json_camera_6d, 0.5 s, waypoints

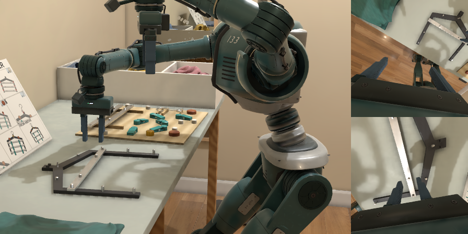R -239 59 1675, -3 97 25, -99 -6 11, 36. L -61 -120 1312, -2 97 25, -10 -25 96, 110. Base. Camera 556, 2 -97 -25
{"right": {"position": [-0.239, 0.059, 1.675], "rotation": [-0.121, 0.247, -0.962, -0.992, -0.056, 0.110], "gripper": 0.036}, "left": {"position": [-0.061, -0.120, 1.312], "rotation": [-0.994, 0.009, -0.106, -0.105, -0.249, 0.963], "gripper": 0.110}, "base": [0.000, 0.000, 0.000]}

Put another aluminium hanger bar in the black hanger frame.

{"right": {"position": [-0.229, 0.011, 1.873], "rotation": [-0.173, 0.249, -0.953, -0.985, -0.065, 0.162], "gripper": 0.036}, "left": {"position": [-0.061, -0.120, 1.312], "rotation": [-0.994, 0.010, -0.106, -0.105, -0.248, 0.963], "gripper": 0.110}, "base": [0.000, 0.000, 0.000]}
